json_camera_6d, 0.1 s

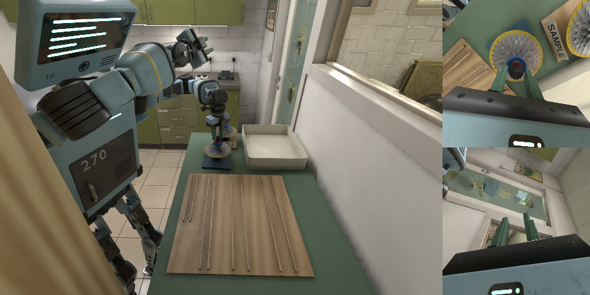R -52 -376 763, 44 -51 74, -48 -83 -28, 29. L -18 -53 1046, -1 83 55, 75 -36 56, 34. Base. Camera 688, 1 -83 -55
{"right": {"position": [-0.052, -0.376, 0.763], "rotation": [-0.758, 0.234, 0.608, -0.483, -0.828, -0.283], "gripper": 0.029}, "left": {"position": [-0.018, -0.053, 1.046], "rotation": [-0.661, -0.423, 0.620, 0.750, -0.358, 0.556], "gripper": 0.034}, "base": [0.000, 0.000, 0.000]}

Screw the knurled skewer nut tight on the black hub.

{"right": {"position": [-0.051, -0.376, 0.763], "rotation": [-0.758, 0.234, 0.608, -0.483, -0.828, -0.283], "gripper": 0.029}, "left": {"position": [-0.018, -0.053, 1.046], "rotation": [-0.727, -0.389, 0.566, 0.687, -0.395, 0.610], "gripper": 0.039}, "base": [0.000, 0.000, 0.000]}
